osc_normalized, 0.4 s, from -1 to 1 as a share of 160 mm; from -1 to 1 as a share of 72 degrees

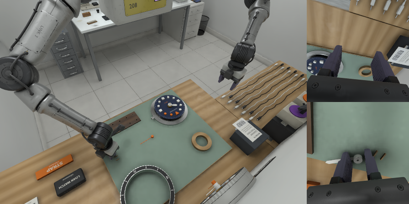R 381 -398 26, 0 0 -100, 85 52 0, 28. L 450 248 191, 0 1 -100, 100 9 0, 60. Base. Camera 736 -409 756, -52 37 -77, 56 83 2

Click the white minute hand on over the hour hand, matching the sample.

[0.000, 0.000, -0.001, 0.000, 0.000, 0.000, 1.00, 0.000, 0.000, 0.000, 0.000, 0.000, 0.000, -0.28, 0.000, 0.000, 0.000]
